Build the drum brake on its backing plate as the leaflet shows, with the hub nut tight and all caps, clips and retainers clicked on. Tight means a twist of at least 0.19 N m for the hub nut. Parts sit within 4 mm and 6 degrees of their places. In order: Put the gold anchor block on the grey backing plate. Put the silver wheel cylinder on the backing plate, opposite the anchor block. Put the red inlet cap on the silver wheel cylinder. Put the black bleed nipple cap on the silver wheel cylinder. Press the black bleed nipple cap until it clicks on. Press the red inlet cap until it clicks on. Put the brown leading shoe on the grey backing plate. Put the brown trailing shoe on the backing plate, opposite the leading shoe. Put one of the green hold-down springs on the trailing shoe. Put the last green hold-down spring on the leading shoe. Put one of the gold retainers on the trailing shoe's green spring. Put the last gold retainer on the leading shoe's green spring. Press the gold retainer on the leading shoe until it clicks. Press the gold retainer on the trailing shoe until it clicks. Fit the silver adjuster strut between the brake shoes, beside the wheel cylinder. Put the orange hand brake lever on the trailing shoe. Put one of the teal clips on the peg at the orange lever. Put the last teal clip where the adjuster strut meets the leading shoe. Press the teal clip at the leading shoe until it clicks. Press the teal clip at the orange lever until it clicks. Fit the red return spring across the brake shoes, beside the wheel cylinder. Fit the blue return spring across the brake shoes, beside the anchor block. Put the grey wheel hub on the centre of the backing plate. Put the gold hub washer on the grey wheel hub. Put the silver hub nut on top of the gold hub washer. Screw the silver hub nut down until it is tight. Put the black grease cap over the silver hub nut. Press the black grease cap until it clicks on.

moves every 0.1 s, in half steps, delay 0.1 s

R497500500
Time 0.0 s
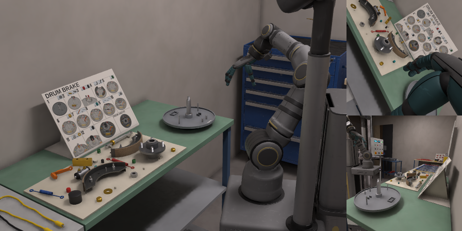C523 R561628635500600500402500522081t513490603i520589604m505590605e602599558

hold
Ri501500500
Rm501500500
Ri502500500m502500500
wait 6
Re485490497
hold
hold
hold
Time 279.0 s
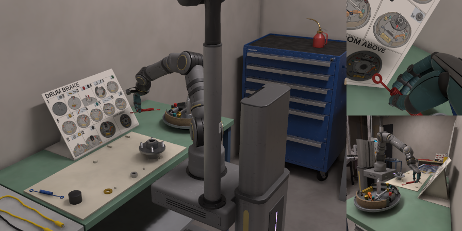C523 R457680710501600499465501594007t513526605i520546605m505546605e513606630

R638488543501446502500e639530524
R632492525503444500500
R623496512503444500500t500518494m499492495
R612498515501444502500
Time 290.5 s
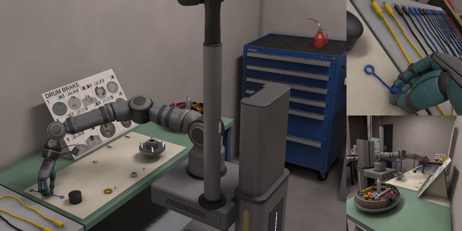C523 R384701569500600500463500407010t513528605i520550606m505551606e466643615

Rt502515495i499495498m499492497
Ri499494498
hold
Rm500493497
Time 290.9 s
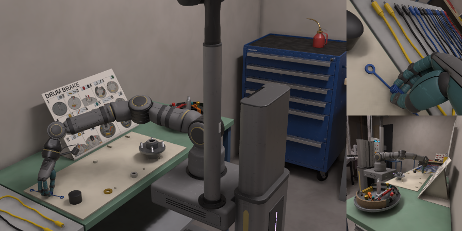C523 R384701570500600500463500407008t513529604i520550605m505549605e466643615

Rt501513495
hold
hold
R509472508498502501500e509490516
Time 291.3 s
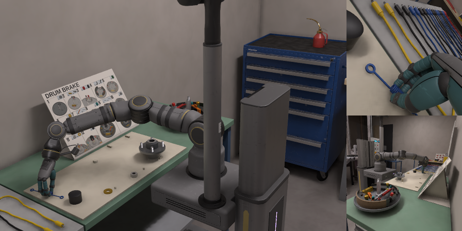C523 R384701570500600500463500407007t513530604i520550605m505549605e466643615

R519448518498506501500
R545436549498516501500
R571442577498526501500
R594456600498534501500
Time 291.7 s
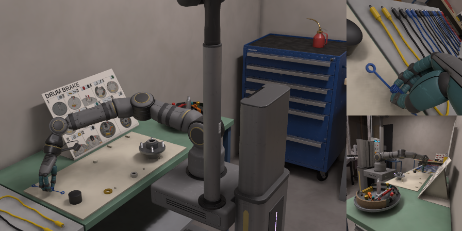C523 R386695572499600500461499408007t513530604i520550605m505549605e469640619

R608466611497538500500e631428602
R613472615497538500500
R610474617497538500500
R593476628497540500500
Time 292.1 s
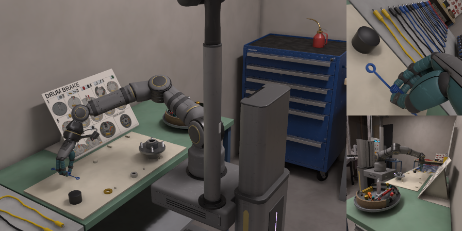C523 R400689587498600499445498417007t513530604i520550605m505549605e487628634

R573476638497540500500
R557478647496540501500
R548478652497538502500
R549478654498536501500
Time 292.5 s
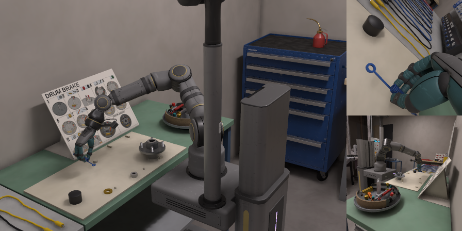C523 R413686606497600498429497430007t513530604i520550605m505549605e506622641

R555478652498534501500e585502516
R563480648498534501500t500512496e587504512
R572480644498532501500e589504508
R578480639498532501500e588502500
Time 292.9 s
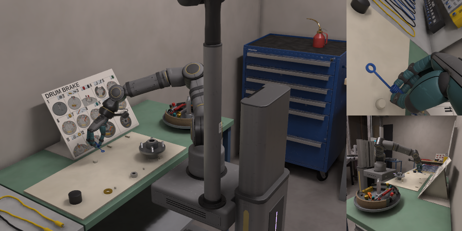C523 R420683629496600497417495444007t513530604i520550605m505549605e519622644

R588482634500532500500e588500496
R596482628500532500500
R602482623501532502500
R609482616500532503500
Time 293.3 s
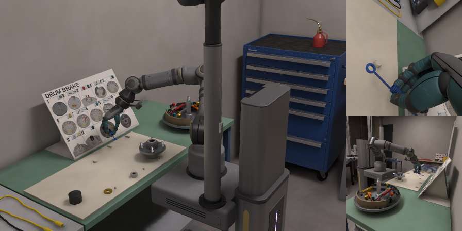C523 R433680650494600498409494459008t513529604i520550605m505549605e532622644

R615482611500532503500
R620480605498532501500
R625480598500532500500
R630480592500534500500
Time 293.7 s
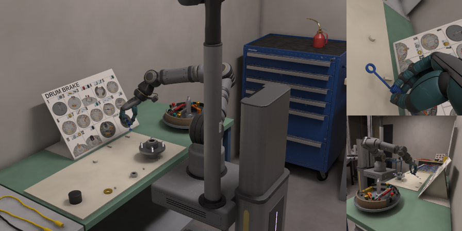C523 R449677667493600498404492474008t513529604i520550605m505549605e546622640

R634480586501534502500e577504456
R639480580500536503500
R640478574500538503500
R643476569500540503500
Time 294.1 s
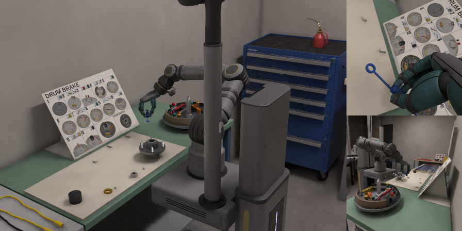C523 R469674680491600500401491492008t513529604i520550605m505549605e557622634

R644474564501542502500
R646474559501546502500
R645476558501548502500
R638490568500548503500
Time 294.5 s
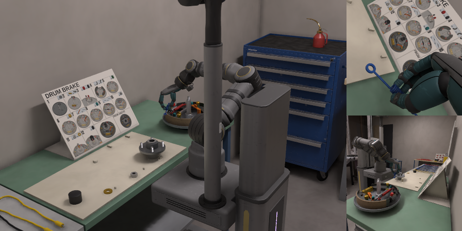C523 R491671690490599502401490513008t513529604i520550605m505549605e567622625

R628506581500546503500
R616532593500542503500e516530505
R604552594501538502500e512540519
R586568583500530500500
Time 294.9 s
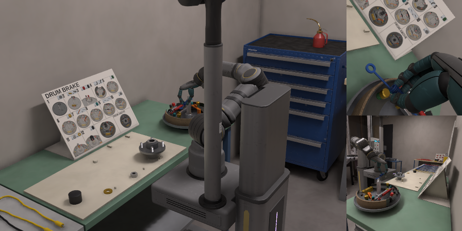C523 R511670701489599504408488536008t513529604i520550605m505549605e571622621

R564570564502524499500
R539554541
hold
hold
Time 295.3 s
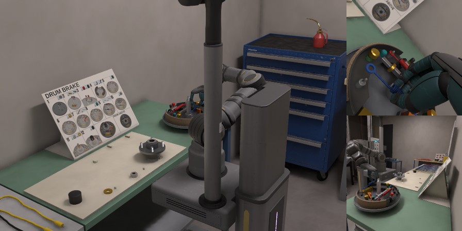C523 R522680712489599506414487549008t513529604i520550605m505549605e572629624

R501504504
hold
hold
R498502501497500500500
R497504500494502502500
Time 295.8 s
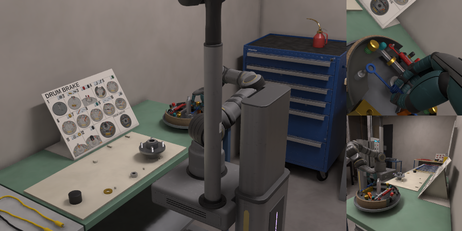C523 R523682714489599507414488550008t513529604i520550605m505549605e572630625

R497508500492502503500
R497512500492500503500
R497512500
R497510500
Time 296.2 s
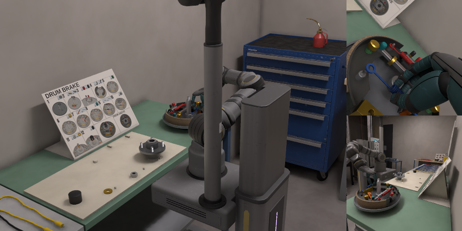C523 R523683713488599504415488551008t513529604i520550605m505549605e572630626

R496510498503500498500
R496510498508500494500
R496514498511500494500
R498516497
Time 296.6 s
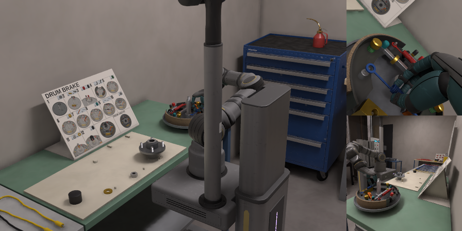C523 R523685713489599504415488551008t513529604i520550605m505549605e572631626

hold
Rt499512496i499493498
hold
hold
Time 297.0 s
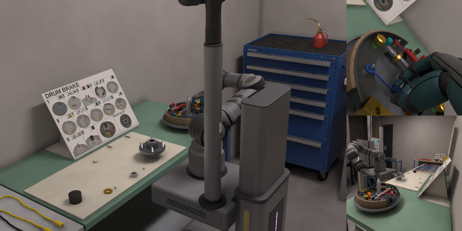C523 R523687713490599507414488550007t513529604i520550605m505549605e573631625

hold
hold
R496502501
hold
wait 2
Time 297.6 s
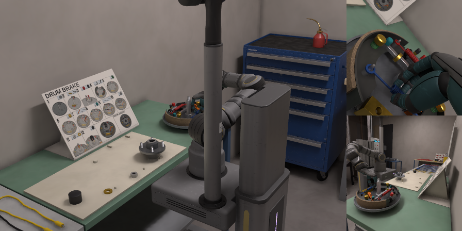C523 R523687713490599507414488550007t512529604i520549605m505549605e573631625

Rt500506498i499497499m500497499
Rt500501500i500501500m500500501
Rt500499500m500501500
R497502500t500499500i500502500m500502500
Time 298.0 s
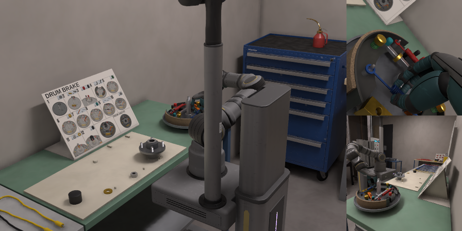C523 R523687713490599507414488550009t512529604i520550605m506550606e573631625

Rt500498500i500502500m500502499
Rt500497500i500503500m500503500
Rt500495500i500504500m500505500
Rt501496500i500504500
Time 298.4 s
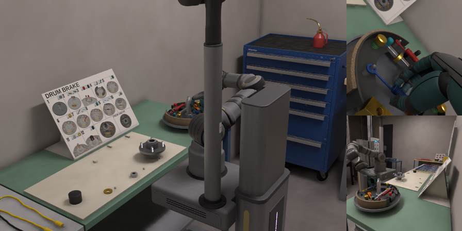C523 R523687713490599507414488550013t512526604i520552605m506552605e573631625

hold
hold
hold
hold
R498462501
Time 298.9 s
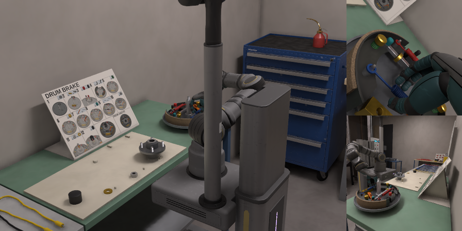C523 R523687713490599507414488550021t513523604i520556605m506556606e573631625

R498424501
R498388501
R498380501
R497408500
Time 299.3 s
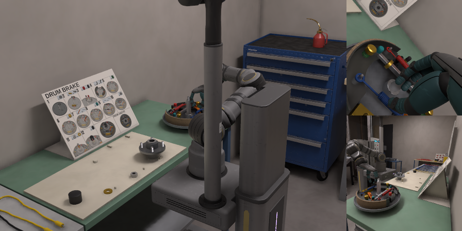C523 R523677713490599508414488550021t513522604i520556605m506556606e572627624

R497444500
hold
hold
hold
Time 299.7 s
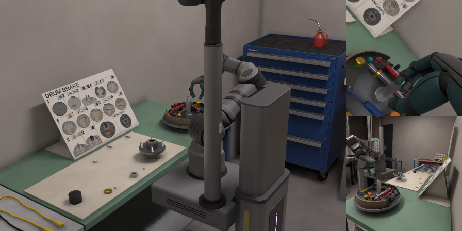C523 R523667713490599507414488550021t513522604i520556605m506556606e570623623

hold
B500499500
B498492500
B494479501
B490464501
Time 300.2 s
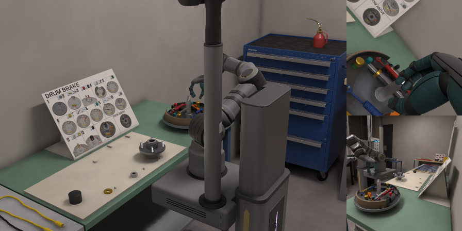C523 R523667713491599508414488550021t513522604i520556605m506556606e570623624

B486451501
B484443501
B483440502
B484442502
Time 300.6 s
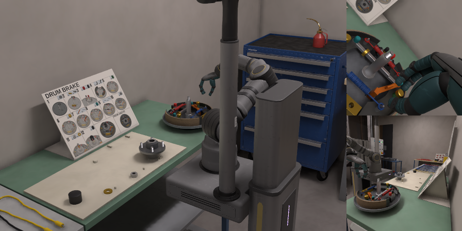C523 R537667725490599507414488550021t513522604i520556605m506556606e585623635

B486448502
B489459501
B493473501
hold
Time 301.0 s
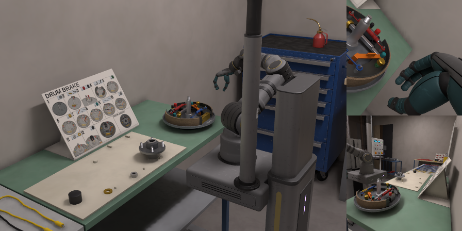C523 R554668739490599507414488549021t513522604i520556605m506556606e601623649

hold
hold
hold
hold
